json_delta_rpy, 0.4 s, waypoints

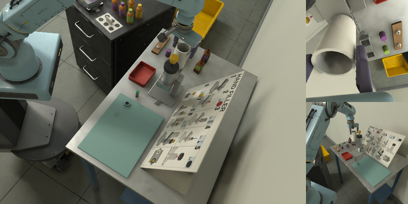R 673 13 1036, 0 1 -100, -77 64 1, 67. Base. Camera 480 -621 1689, 13 50 -86, 99 -2 14

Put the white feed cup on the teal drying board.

{"arm": {"position": {"x": 23.5, "y": 11.0, "z": -0.2}, "rotation": {"roll": -0.6, "pitch": 0.1, "yaw": -50.2}, "grip": 0.91}, "base": {"forward": -0.4, "left": 0.2, "turn_left": 0.0}}
